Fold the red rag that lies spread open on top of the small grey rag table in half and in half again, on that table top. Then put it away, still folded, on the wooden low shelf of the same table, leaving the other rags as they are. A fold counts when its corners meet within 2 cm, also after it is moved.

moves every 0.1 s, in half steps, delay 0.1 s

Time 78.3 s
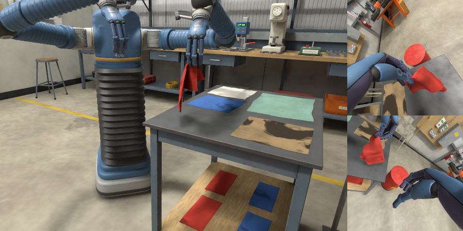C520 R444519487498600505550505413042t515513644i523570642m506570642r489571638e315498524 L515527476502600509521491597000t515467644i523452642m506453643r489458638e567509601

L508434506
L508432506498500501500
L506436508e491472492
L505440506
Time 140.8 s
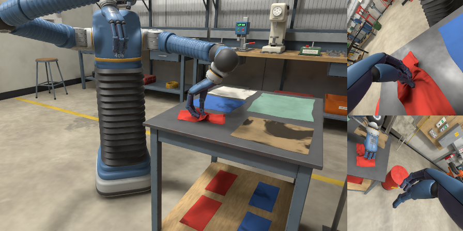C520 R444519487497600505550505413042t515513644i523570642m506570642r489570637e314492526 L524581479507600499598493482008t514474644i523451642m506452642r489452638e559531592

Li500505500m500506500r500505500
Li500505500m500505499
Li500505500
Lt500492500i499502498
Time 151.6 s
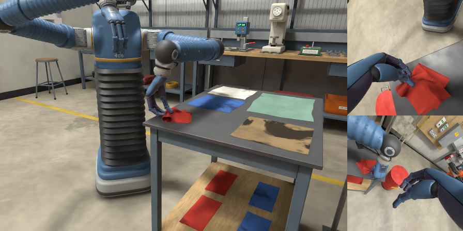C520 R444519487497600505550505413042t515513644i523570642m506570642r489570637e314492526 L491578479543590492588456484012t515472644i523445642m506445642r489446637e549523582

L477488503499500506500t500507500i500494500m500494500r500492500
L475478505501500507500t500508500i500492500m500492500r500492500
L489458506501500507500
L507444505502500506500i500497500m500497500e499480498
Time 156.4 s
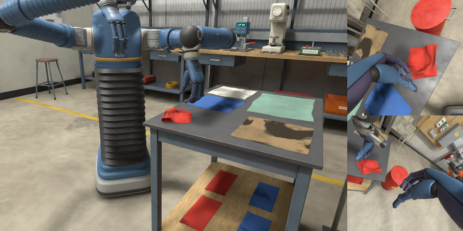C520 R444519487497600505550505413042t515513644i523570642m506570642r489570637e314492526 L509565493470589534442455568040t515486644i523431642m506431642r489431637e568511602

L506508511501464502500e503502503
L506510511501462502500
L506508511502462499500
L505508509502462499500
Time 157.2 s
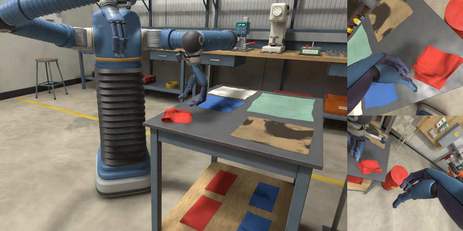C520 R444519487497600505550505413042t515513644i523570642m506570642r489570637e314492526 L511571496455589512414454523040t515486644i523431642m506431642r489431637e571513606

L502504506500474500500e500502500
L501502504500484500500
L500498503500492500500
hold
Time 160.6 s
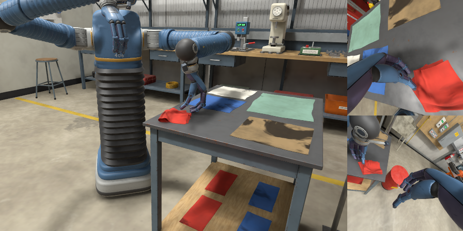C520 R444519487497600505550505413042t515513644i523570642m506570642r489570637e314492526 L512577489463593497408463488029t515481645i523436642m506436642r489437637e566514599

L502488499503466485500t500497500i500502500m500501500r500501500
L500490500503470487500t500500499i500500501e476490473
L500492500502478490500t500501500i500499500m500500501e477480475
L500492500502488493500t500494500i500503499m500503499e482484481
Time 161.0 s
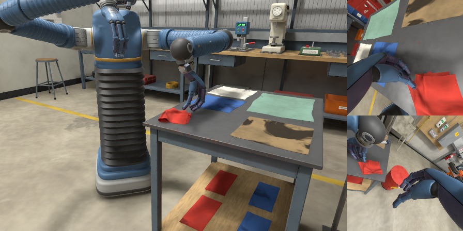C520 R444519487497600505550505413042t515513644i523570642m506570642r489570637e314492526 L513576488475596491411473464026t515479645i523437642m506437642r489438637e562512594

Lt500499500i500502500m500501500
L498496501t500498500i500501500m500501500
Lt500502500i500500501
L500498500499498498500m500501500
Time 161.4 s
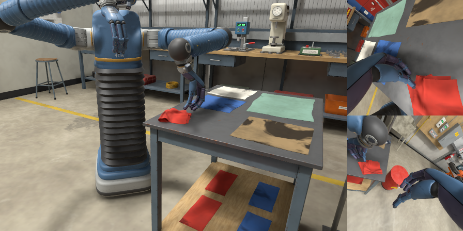C520 R444519487497600505550505413042t515513644i523570642m506570642r489570637e314492526 L514576488478597490412476459023t515476645i523439642m506438642r489439637e560509593

L501500492500492497500
L503504485503486495500t500501500e472490472
L503512482504486492500e466482468
L503514485504488492500e469490471
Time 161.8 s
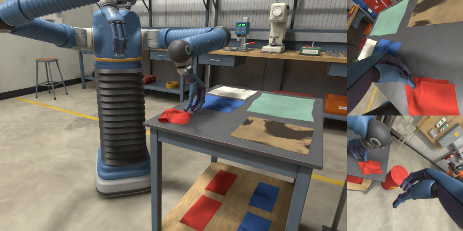C520 R444519487497600505550505413042t515513644i523570642m506570642r489570637e314492526 L515577486481598490414479453024t515478645i523439643m506439642r489439637e558508590

L501516494e477504475
L500514500500498497500
hold
Lt500499500i500501500m500502500r500502500
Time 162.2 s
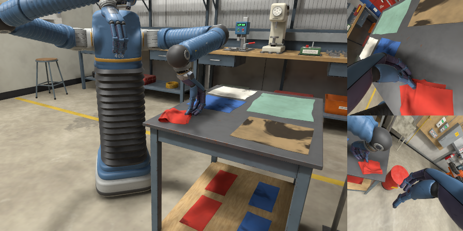C520 R444519487497600505550505413042t515513644i523570642m506570642r489570637e314492526 L516581484485598491416483449023t515478645i523440642m506439642r489439637e555506587

L496502498500500503500i501500500m500501500r500504500
R498498501 L493502498497500505500t500494500i500502499m500501499r500506500
L493500498496500508500t501488500i499504499m500502499
L494500499493500511500i499504499m500502499
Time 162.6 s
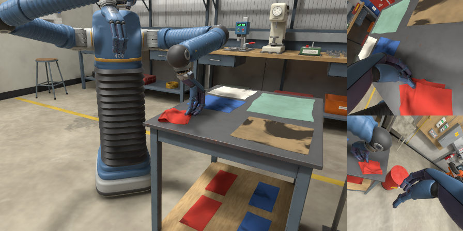C520 R444519487497600505550505413042t515513644i523570642m506570642r489570637e314492526 L515581483482598489416479449016t515473644i523443641m506441641r489444637e555507588

L496500501491500515500t501487500i499506499m500504500r500502500
L497500503490500516500t501486499i500507498m500505499r500503500
L498502501490502516500t501488499i500506499m500505499r500504500
L498502501491502515500t501489498i500505499m500505499r500504500
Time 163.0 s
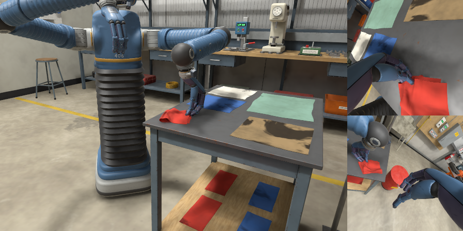C520 R444519487497600505550505413042t515513644i523570642m506570642r489570637e314492526 L513581483473595484419469451001t515464644i522450639m506446640r489447637e558509591

L498502501495500509500t501489499i499505500m500505500r500505500
L497498503t501489499i499506499m500505500r500504500
L494486502t501488499i499507499m500505500r500504500
L494476502t501488498i499507498m500505499r500503500
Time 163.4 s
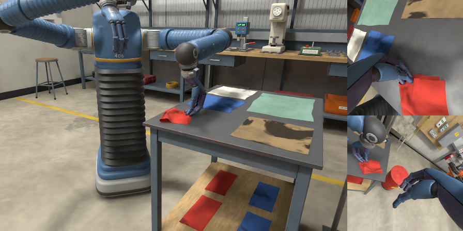C520 R444519487497600505550505413042t515513644i523570642m506570642r489570637e314492526 L513580483468593481420463452000t515461644i522453640m506449642r489453637e561511593

L494466502t501488498i499506498m500506498r500503500
L494466502t501487498i499507498m500507498e492486494
L494476502r500502500
hold
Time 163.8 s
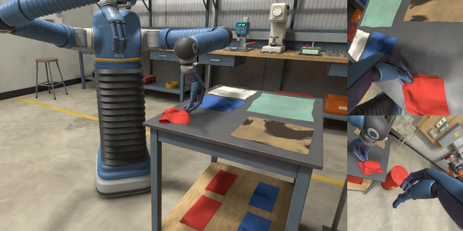C520 R444519487497600505550505413042t515513644i523570642m506570642r489570637e314492526 L512574483468593481420463452000t514461644i523453642m506450642r489456637e561507593

Lt502486498i498508497m499507498r500502500
Lm499507497
hold
L498492504t502485498m500507497
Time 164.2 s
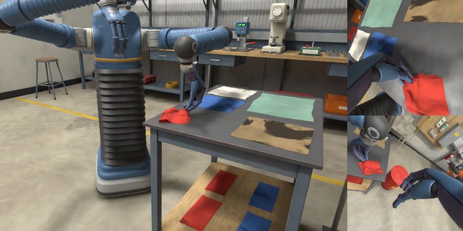C520 R444519487497600505550505413042t515513644i523570642m506570642r489570637e314492526 L512575483468593481420463452000t514461644i523454642m505450643r489458637e561507593

L495486507496504501500
L489476512488510502500
L483464517483514501500
L478458521480516501500
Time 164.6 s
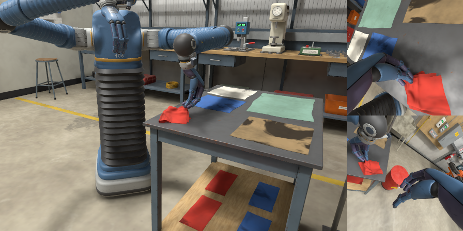C520 R444519487497600505550505413042t515513644i523570642m506570642r489570637e314492526 L511572484466591477419460458000t514461644i523454642m506450643r489458637e562507596

L474456522477518501500
L472458523474520500500
L469462522475520497500e522494531
L465466523473520496500e520490530
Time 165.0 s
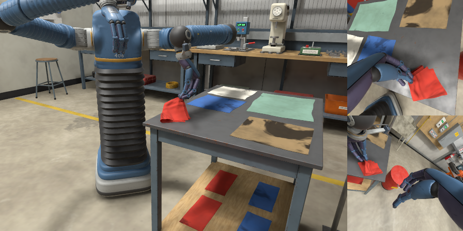C520 R444519487497600505550505413042t515513644i523570642m506570642r489570637e314492526 L504562488462586465413454480000t514461644i523454642m506450643r489458637e570504605

L463470525472520494500
L463470525472520492500
L465484523475518492500
L468484518475516492500
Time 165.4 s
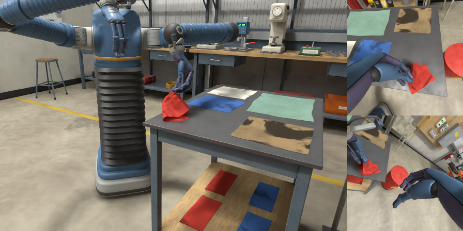C520 R444519487497600505550505413042t515513644i523570642m506570642r489570637e314491526 L498557492461581456410457499000t514461644i523454642m506450643r489458637e573503610

L476486515481512495500
L482490512487508497500
hold
L497494503499502498500
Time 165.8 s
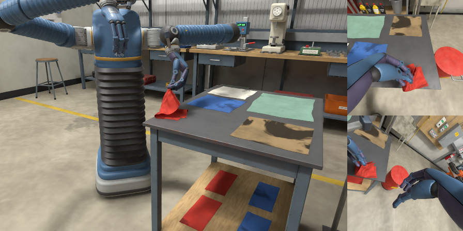C520 R444519487497600505550505413042t515513644i523570642m506570642r489570637e314491526 L493555494460576449409460511000t514461644i523454642m506450643r489458637e576504614

hold
hold
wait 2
L499490498499506498500
L502482496499512498500
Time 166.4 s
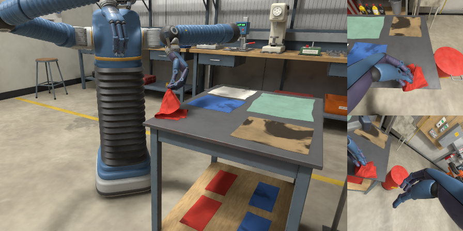C520 R444519487497600505550505413042t515513644i523570642m506570642r489570637e314491526 L494555494460577449409461512000t514461644i523454642m506450643r489458637e576504614

L505468493500522497500
L505458491499530496500
L506452488499536496500
L507452486499538496500e504490507
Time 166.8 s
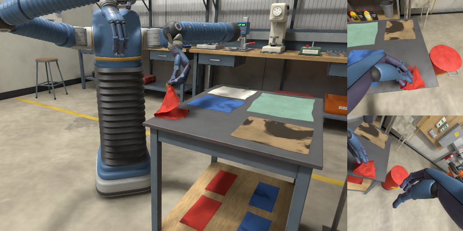C520 R444519487497600505550505413042t515513644i523570642m506570642r489570637e314491526 L494549493454577457412463528000t514461644i523454642m506450643r489458637e577502617

Re503506497 L509450485499538496500e502486509
L510454487499538496500
L509448485497538497500
R495506504500500500500 L510472490500540497500
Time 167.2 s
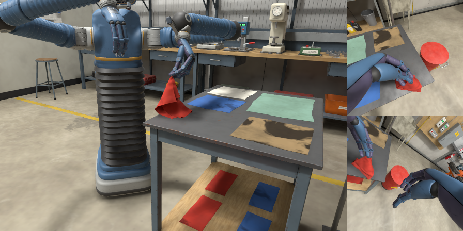C520 R444518487498600504550505413042t515513644i523570642m506570642r489570637e314490526 L496539490447579469420466550000t514461644i523454642m506450643r489458637e578499619

L509470482497540497500
L510464481497538497500
L510468484497538497500e494498489
L509466485496538498500e490502482
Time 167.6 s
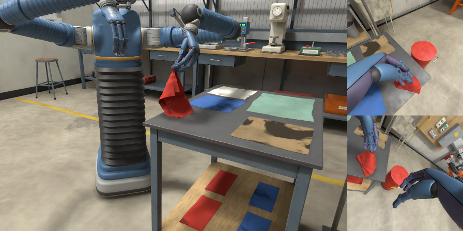C520 R444519487497600504550505413042t515513644i523570642m506570642r489570637e313491526 L498534487442580485437468571000t514461644i523454642m506450643r489458637e578500619

L509466485496540498500e488510476
L507468484499540498500e486512473
L507468484499538498500e482506468
L506466485496538498500e481506467
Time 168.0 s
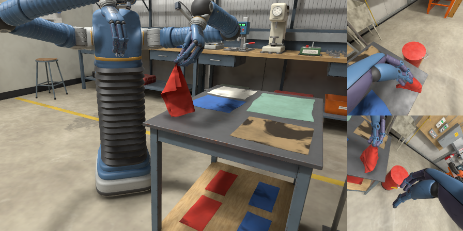C520 R444519487497600504550505413042t515513644i523570642m506570642r489570637e314491526 L501527484441581503463470588000t514461644i523454642m506450643r489458637e575500614

L507468486496536498500e479506465
L504472486497534500500
L504478489497526500500
L501484494499518498500
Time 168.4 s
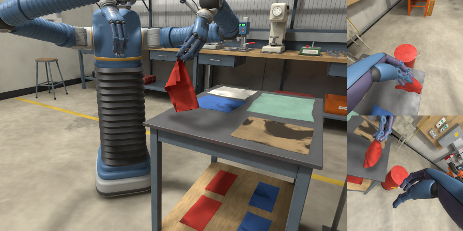C520 R444519487497600504550505413042t515513644i523570642m506570642r489570637e314492526 L503522482444581516486472595000t514461644i523454642m506450643r489458637e572501609

R498496504 L500490500
hold
hold
hold
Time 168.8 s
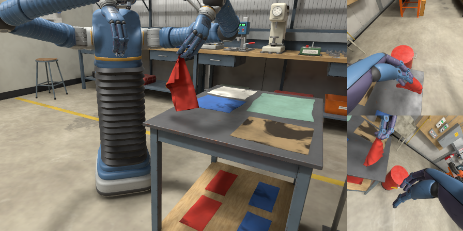C520 R444519487497600504550505413042t515513644i523570642m506570642r489570637e314491526 L503521481445582519491472596000t514461644i523454642m506450643r489458637e571501608

hold
hold
hold
hold
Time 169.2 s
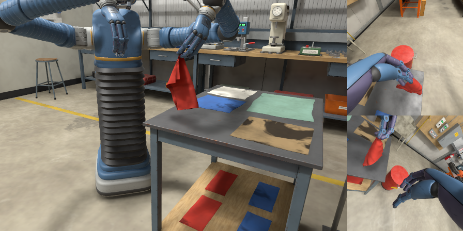C520 R444519487497600504550505413042t515513644i523570642m506570642r489570637e314491526 L503521481445581519491472596000t514461644i523454642m506450643r489458637e571501608

L497496503500502500500
hold
hold
hold
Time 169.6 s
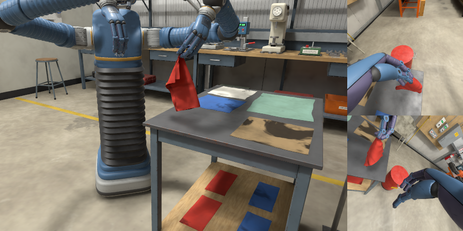C520 R444519487497600504550505413042t515513644i523570642m506570642r489570637e314491526 L503521481445581519492472596000t514461644i523454642m506450643r489458637e571501607

hold
hold
hold
hold
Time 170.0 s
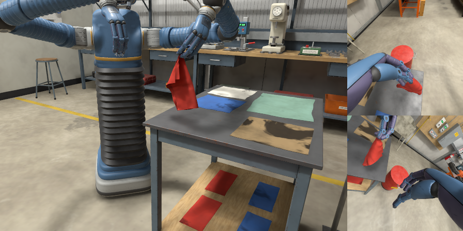C520 R444519487497600504550505413042t515513644i523570642m506570642r489570637e314491526 L503521481445581519492472596000t514461644i523454642m506450643r489458637e571501607

hold
hold
hold
hold
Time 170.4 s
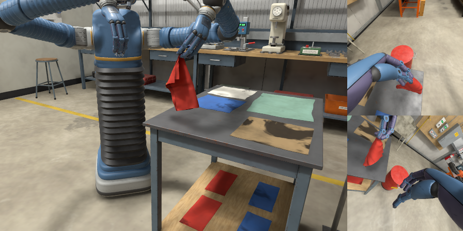C520 R444519487497600504550505413042t515513644i523570642m506570642r489570637e314491526 L503521481445581519492472596000t514461644i523454642m506450643r489458637e571501607

hold
hold
hold
L491496492
L483496483
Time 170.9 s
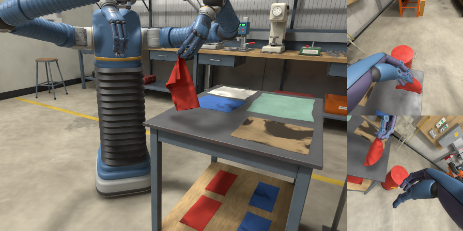C520 R444519487497600504550505413042t515513644i523570642m506570642r489570637e314491526 L503521481445581519492472596000t514461644i523454642m506450643r489458637e571501607

L471498467500502500500
L463500455500504500500
L457500447499506498500e449498438
L457500445499504498500e445496436
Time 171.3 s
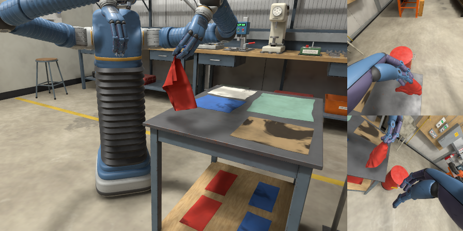C520 R444519487497600504550505413042t515513644i523570642m506570642r489570637e314491526 L498521475445581520494472596000t514461644i523454642m506450643r489458637e566501600

L456498446499504498500e443496440
L458502449500504500500
L467504460500504500500
L481512477
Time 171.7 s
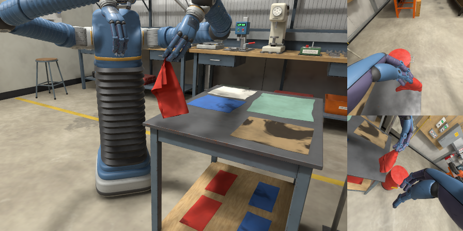C520 R444519487497600504550505413042t515513644i523570642m506570642r489570637e314491526 L489522462446581523498472596000t514461644i523454642m506450643r489458637e553500587

L501514502497502500500
L518516522
L531514532500502500500
L536510535500504500500
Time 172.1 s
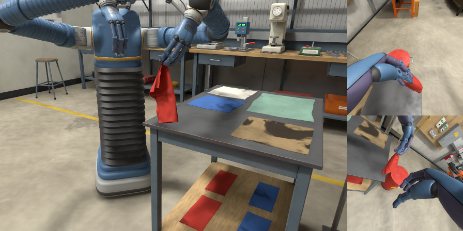C520 R444519487497600504550505413042t515513644i523570642m506570642r489570637e313491526 L490526462447582523499472596000t514461644i523454642m506450643r489458637e556503589

L539510532500506500500
L541512531500508500500e520516518
L541516526503510500500e513514513
L542518523503510500500
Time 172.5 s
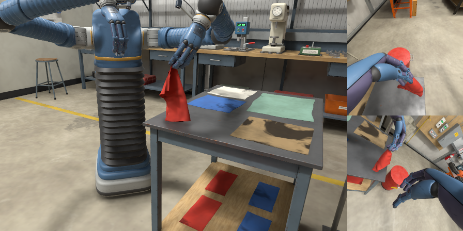C520 R444519487497600504550505413042t515513644i523570642m506570642r489570637e313491526 L498529468448582525503472596000t514461644i523454642m506450643r489458637e561505594

L541520521503510500500
L536514519502510499500
L527510514502508499500
L518504509
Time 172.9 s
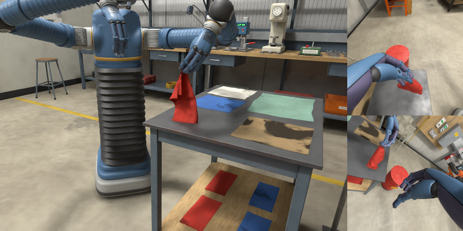C520 R444519487497600504550505413042t515513644i523570642m506570642r489570637e314491526 L508534473450581530510471595000t514461644i523454642m506450643r489458637e564508597

L508500506500502500500
hold
hold
hold
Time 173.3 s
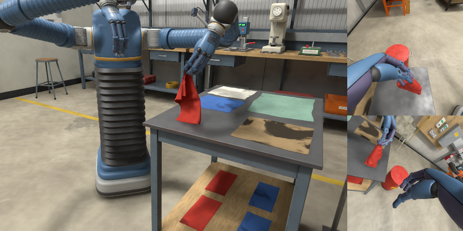C520 R444519487497600504550505413042t515513644i523570642m506570642r489570637e314491526 L510534474451581531512471595000t514461644i523454642m506450643r489458637e565509598

hold
hold
hold
hold
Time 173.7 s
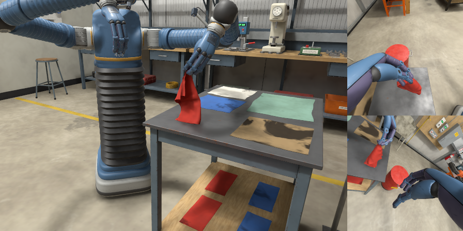C520 R444519487497600504550505413042t515513644i523570642m506570642r489570637e314491526 L510534474451581531512471595000t514461644i523454642m506450643r489458637e565509598

hold
hold
L498498501
L504502505500502500500
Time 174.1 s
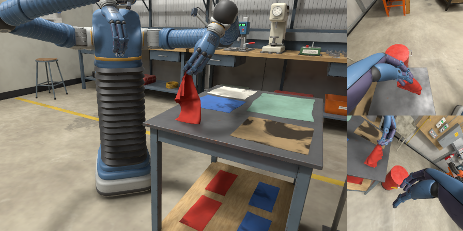C520 R444519487497600504550505413042t515513644i523570642m506570642r489570637e314491526 L510535474451581531512471595000t514461644i523454642m506450643r489458637e565509598

L510510510500504500500
L521518514502506499500
L528526516502510499500e500516500
L531530519503510500500e501518502
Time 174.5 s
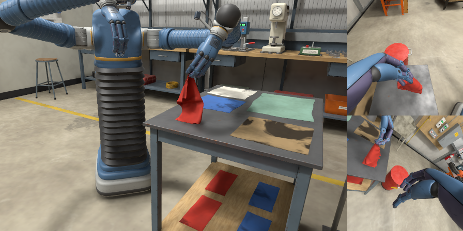C520 R444519487497600504550505413042t515513644i523570642m506570642r489570637e314492526 L513538476452581534515470594000t514461644i523454642m506450643r489458637e566511599

L532532520503510500500e503520503
L531534522503510500500e503522503
L529534520504510499500
L526532520504510499500
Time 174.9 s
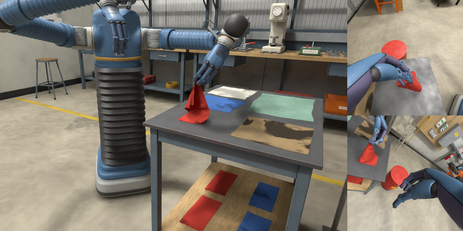C520 R444519487497600504550505413042t515513644i523570642m506570642r489570637e314491526 L521547480455580539523468592000t514461644i523454642m506450643r489458637e568515602

L522536521507510499500
L516534510507510499500
L507526499506508501500
L498516491504506499500
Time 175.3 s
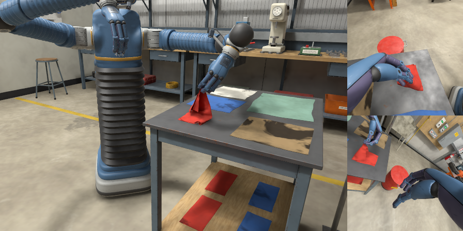C520 R444519487497600504550505413042t515513644i523570642m506570642r489570637e313491526 L525554483457578545529464589000t514461644i523454642m506450643r489458637e568518602

L495508491
L495500494
hold
hold
